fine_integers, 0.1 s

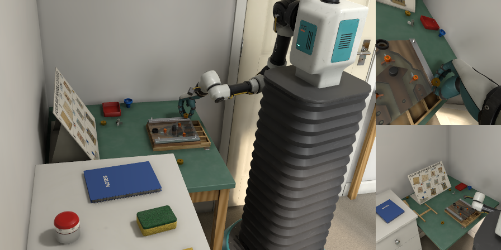R 319 -390 64, 1 1 -100, 35 -94 -1, 19, tips 15 29 124, 24 64 125, 6 63 125, -10 43 56, -22 42 51. Base. Camera 1178 1113 978, -44 -76 -49, -88 47 6
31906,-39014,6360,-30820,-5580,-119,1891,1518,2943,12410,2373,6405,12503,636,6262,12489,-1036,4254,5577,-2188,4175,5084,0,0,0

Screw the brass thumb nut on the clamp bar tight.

32034,-39023,6482,-31220,3276,8,325,1741,4964,11803,2270,5542,12204,599,5659,12272,-1062,4244,5579,-2116,4090,5166,-7,4,-5
